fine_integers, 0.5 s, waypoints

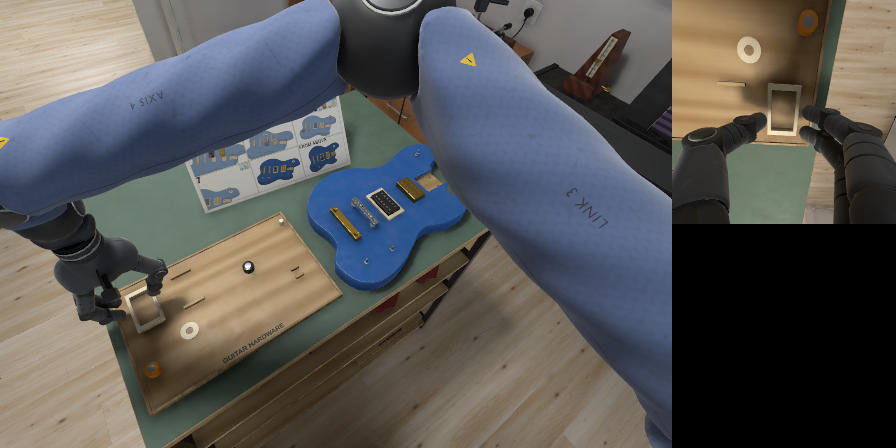R 727 281 72, 0 0 -100, -15 99 0, 44, tips 0 -34 176, 15 33 178, -15 33 178. Base. Camera 328 86 699, 51 -30 -81, -44 -90 5
72676,28150,7157,-2371,31319,-2,4418,0,-3408,17623,1517,3268,17803,-1517,3251,17780,0,0,0

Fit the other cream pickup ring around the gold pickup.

72756,28090,4275,-2370,31322,8,4435,0,-3412,17618,1517,3278,17797,-1517,3244,17771,0,0,2
